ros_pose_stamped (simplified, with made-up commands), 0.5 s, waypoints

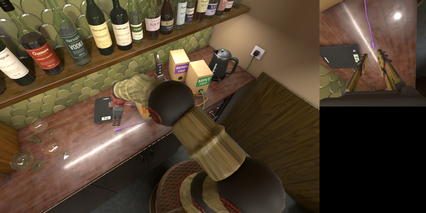R 544 299 124, 3 29 -96, -99 11 0, 33. Base. Camera 46 174 920, 54 -17 -83, -29 -96 0
pose: {position: {x: 0.5437, y: 0.2989, z: 0.1240}, orientation: {x: -0.660, y: 0.737, z: 0.098, w: 0.109}}
gripper: {position: 0.0334}
base: {forward: 0.0000, left: 0.0000, turn_left: 0.000}

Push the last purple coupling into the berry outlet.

pose: {position: {x: 0.5433, y: 0.3055, z: 0.0867}, orientation: {x: -0.695, y: 0.711, z: 0.080, w: 0.078}}
base: {forward: 0.0005, left: -0.0006, turn_left: 0.000}
